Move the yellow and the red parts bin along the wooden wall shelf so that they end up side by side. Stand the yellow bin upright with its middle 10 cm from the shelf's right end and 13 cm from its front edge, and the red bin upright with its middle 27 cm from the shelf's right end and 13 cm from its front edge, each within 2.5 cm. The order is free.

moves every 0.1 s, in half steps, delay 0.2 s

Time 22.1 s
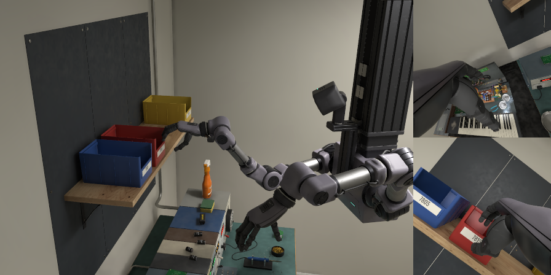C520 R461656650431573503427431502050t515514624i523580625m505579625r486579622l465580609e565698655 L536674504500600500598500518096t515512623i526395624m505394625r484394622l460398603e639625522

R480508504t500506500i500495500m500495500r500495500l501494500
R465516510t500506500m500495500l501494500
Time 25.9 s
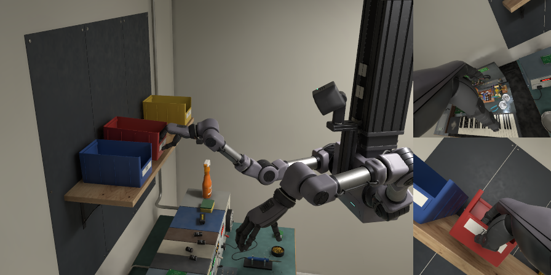C520 R450661661431573502427431502002t515531624i521552624m505546624r489548622l471553609e561697665 L537674504500600500598500518096t515512623i526395624m505394625r484394622l460398603e639625522

R518498616499498498500
R520496616i499490496m500494496l499498499
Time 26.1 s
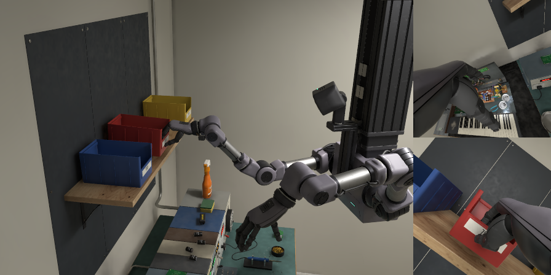C520 R452661673432573501427432502002t515531624i521552624m505546624r489548622l471553609e560699673 L537674504500600500598500518096t515512623i526395624m505394625r484394622l460398603e639625522

R519496615502500499500
R520498612501500497500m500493496l499499500
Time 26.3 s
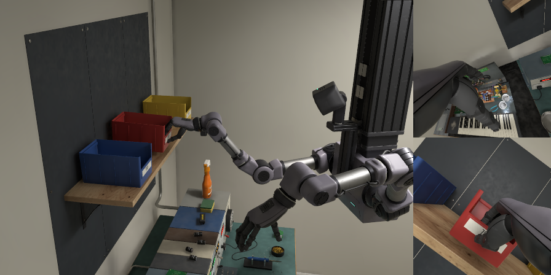C520 R454661685433574500426433501002t515531624i521552624m505546624r489548622l471553609e559701681 L537674504500600500598500518096t515512623i526395624m505394625r484394622l460398603e639625522

R518496613t503527489l499500500
R518496613500498500500l499500500
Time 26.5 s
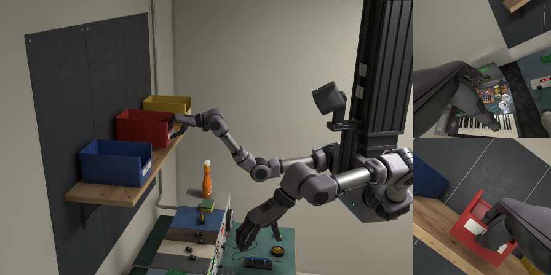C520 R457661697434575501425434501002t515531624i521552624m505546624r489548622l471552608e559701690 L537674504500600500598500518096t515512623i526395624m505394625r484394622l460398603e639625522

R518498611500498500500l499498500
R518496609500500500500l499499500
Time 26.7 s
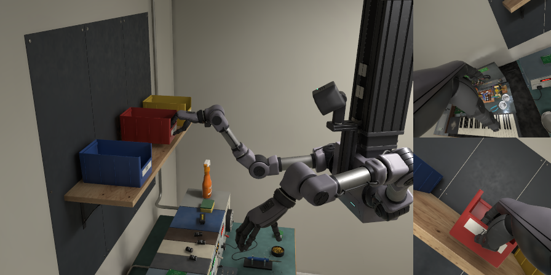C520 R459661709435576500424435501002t515531624i521552624m505546624r489548622l471553609e559701699 L537675504500600500598500518096t515512623i526395624m505394625r484394622l460398603e639625522

R518498595500500500500l499498499
R515498585l499498499
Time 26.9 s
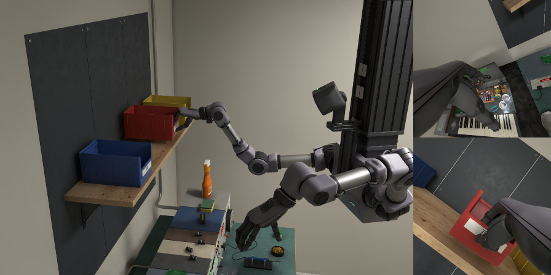C520 R461661721436577500423436501002t515532624i521552624m505546624r489548622l471553609e561700707 L537675504500600500598500518096t515512623i526395624m505394625r484394622l460398603e639625522

R513500577t503526490l499499500
R509508561m500493495l499500500
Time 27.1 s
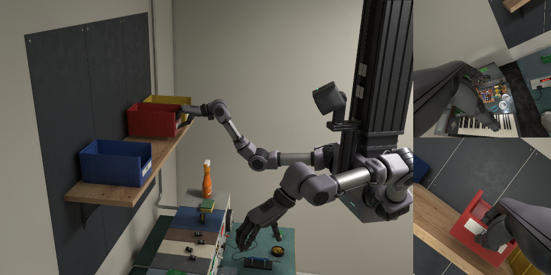C520 R462661730436577499423436501002t515532624i521552624m505546624r489548622l471553608e562699714 L537674504500600500598500518096t515512623i526395624m505394625r484394622l460398603e639625522

R504518545l499499500
R502526524l499499500
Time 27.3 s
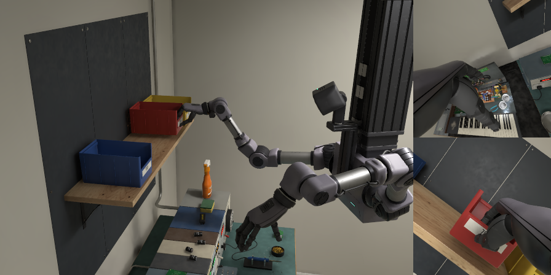C520 R464661738436577499423436501002t515532624i521552624m505546624r489548622l471553609e564699719 L537674504500600500598500518096t515512623i526395624m505394625r484394622l460398603e639625522

R499524510l499499500
R499514503l499498500
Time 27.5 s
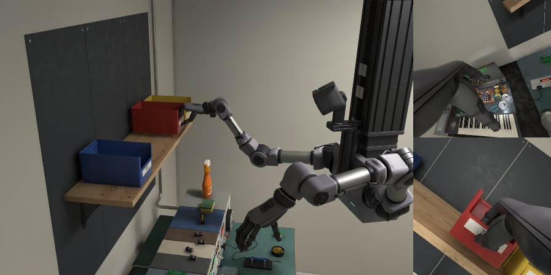C520 R464664742436577499423436501002t515532624i521552624m505546624r489548622l471553609e565700721 L537674504500600500598500518096t515512623i526395624m505394625r484394622l460398603e639625522

R498504501i499490496l499498500
Rm500492495l499498499
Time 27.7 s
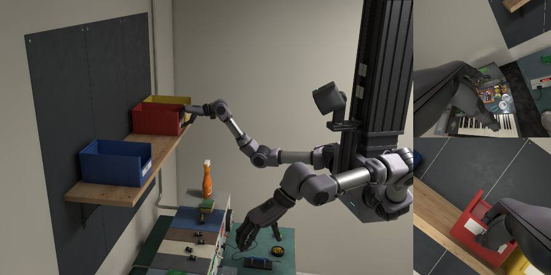C520 R464667743436577499423436501002t515532624i521552624m505546624r489548622l471553609e566702722 L537674504500600500598500518096t515512623i526395624m505394625r484394622l460398603e639625522

Rl499497499
R500500500500500500500t502519494i499492497m500494496l499498500
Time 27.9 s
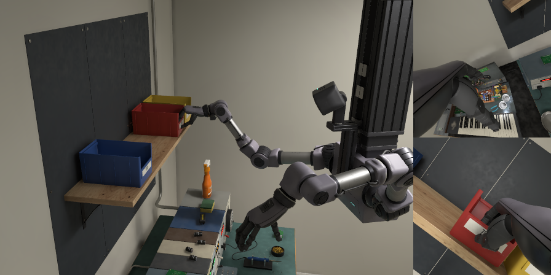C520 R464667743436577500423436501002t515532624i521552624m505546624r489548622l471553609e566702722 L536674504500600500598500518096t515512623i526395624m505394625r484394622l460398603e639625522

Rt501507498i500497499m500498499l499500500
R500498500t500499500i500501500m500501500l500501500
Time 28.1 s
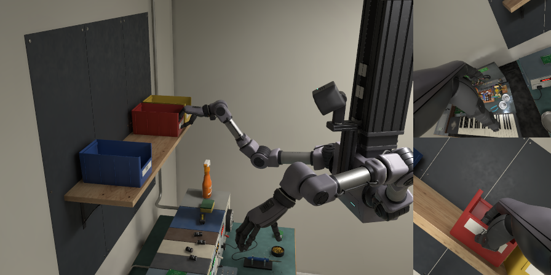C520 R464667743437577499423437501002t515532624i521552624m505546624r489548622l471552609e566702722 L537674504500600500598500518096t515512623i526395624m505394625r484394622l460398603e639625522

R500496500r500501500l500501500
Rm500501500r500502500l500502500
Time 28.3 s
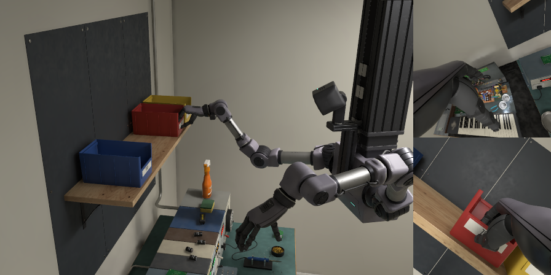C520 R464666743437578499422437501005t515530624i521554625m505547624r489548622l471553609e566701722 L536674504500600500598500518096t515512623i526395624m505394625r484394622l460398603e639625522

R500496500t500500499i500501500m500501500r500502500
R500494500t500499499i500503500m500503500r500504500l499504500
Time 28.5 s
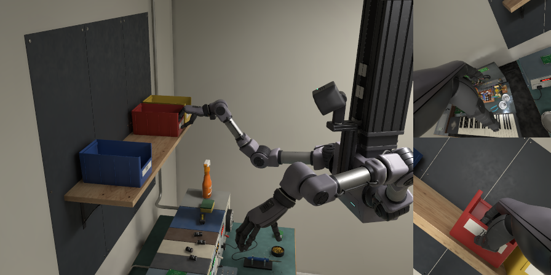C520 R464666743437577499423437501007t515529624i521554624m505548624r489548622l471554609e566701721 L537674504500600500598500518096t515512623i526395624m505394625r484394622l460398603e639625522

R502482499t500495500i501509500m500509500r499507500l498508500
R508472498t500493501i501511501m500514501r499513500l498508500
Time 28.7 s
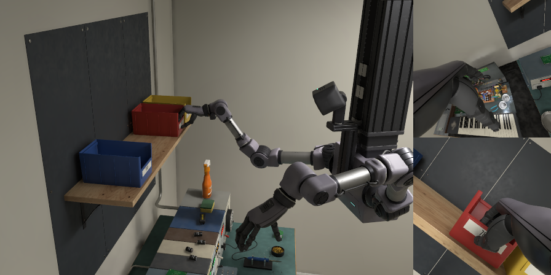C520 R464665743436577500423436501008t515529624i521555624m505549624r489550622l470555609e566701721 L537674504500600500598500518096t515512623i526395624m505394625r484394622l460398603e639625522

R519466497t500491501i501513501m500517501r499515500l498511501
R531464494t500491501i501512501m500517501r499516500l498510501
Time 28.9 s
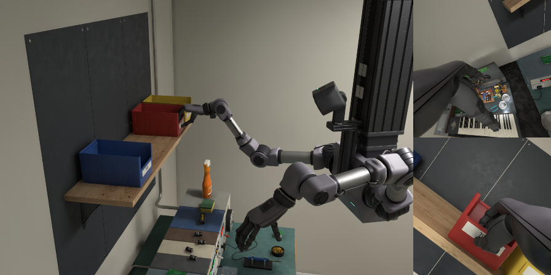C520 R465663743436577499423436501019t515525624i522562625m505557624r488556622l469561609e565699721 L536674504500600500598500518096t515512623i526395624m505394625r484394622l460398603e639625522

R548472492t500490500i501512500m500514500r499516500l498512501
R564482488t500492500i501509500m500511500r499513500l498511500
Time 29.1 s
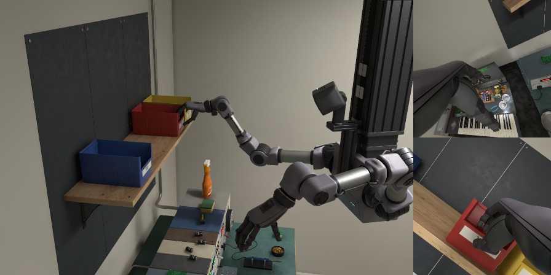C520 R468659742436577500423436501035t515519625i523570625m505568625r487567622l468568610e565698721 L536674504500600500598500518096t515512623i526395624m505394625r484394622l460398603e639625522

R575492487t500496500l498508499
R579494486t500499500
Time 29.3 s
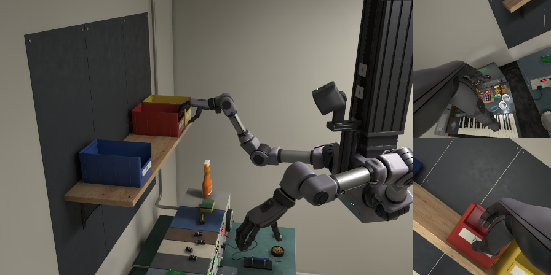C520 R474657741436577500423436501048t515513625i523577625m505576625r487577622l466576610e567701724 L536674504500600500598500518096t515512623i526395624m505394625r484394622l460398603e639625522

R582498487t500502500
R576502486
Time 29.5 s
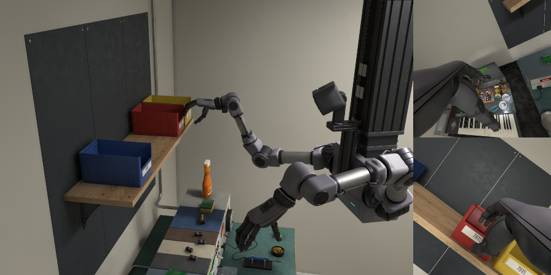C520 R483656739436577500423436501051t515512625i523579625m505579625r486580622l465579609e570705729 L536674504500600500598500518096t515512623i526395624m505394625r484394622l460398603e639625522

R552504490
R520502496
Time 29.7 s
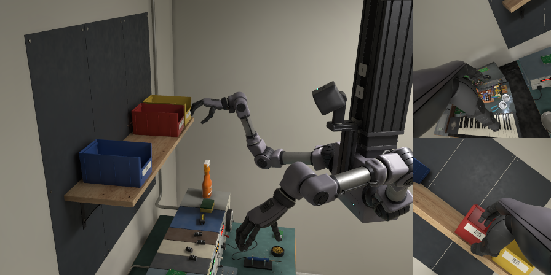C520 R491656738436577500423436501050t515513625i523579625m505579625r486580622l465580609e574708734 L536674504500600500598500518096t515512623i526395624m505394625r484394622l460398603e639625522

hold
hold
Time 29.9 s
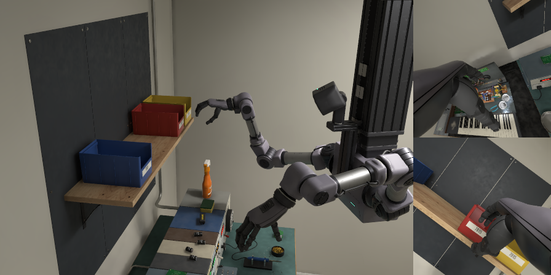C520 R493656737436577500423436501050t515514625i523579625m505579625r486580622l465580609e576709736 L537674504500600500598500518096t515512623i526395624m505394625r484394622l460398603e639625522

hold
hold
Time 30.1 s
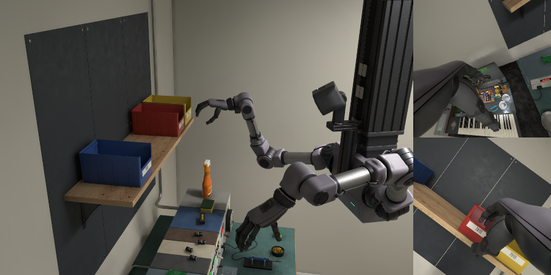C520 R493656737436577500423436501050t515514625i523579625m505579625r486580622l465580609e576709736 L537674504500600500598500518096t515512623i526395624m505394625r484394622l460398603e639625522

hold
hold
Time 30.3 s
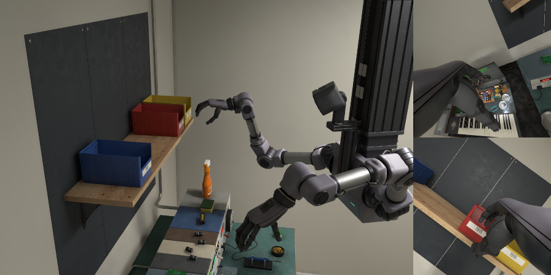C520 R493656737436577500423436501050t515514625i523579625m505579625r486580622l465580609e576709736 L536674504500600500598500518096t515512623i526395624m505394625r484394622l460398603e639625522

hold
hold
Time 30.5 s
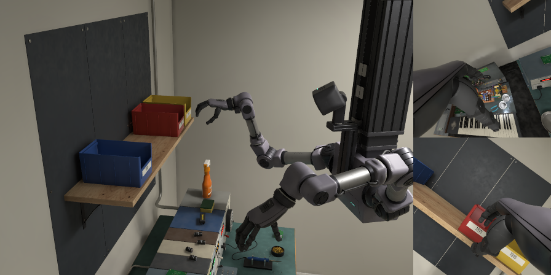C520 R493656737436577500423436501050t515514625i523579625m505579625r486580622l465580609e576709736 L536674504500600500598500518096t515512623i526395624m505394625r484394622l460398603e639625522

hold
hold
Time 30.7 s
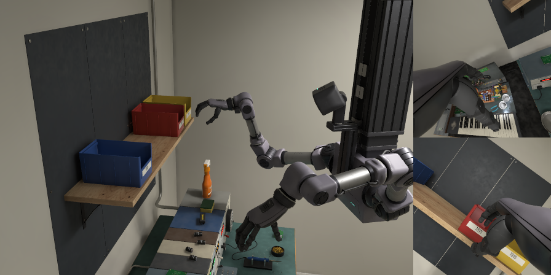C520 R493656737436577500423436501050t515514625i523579625m505579625r486580622l465580609e576709736 L536674504500600500598500518096t515512623i526395624m505394625r484394622l460398603e639625522

done
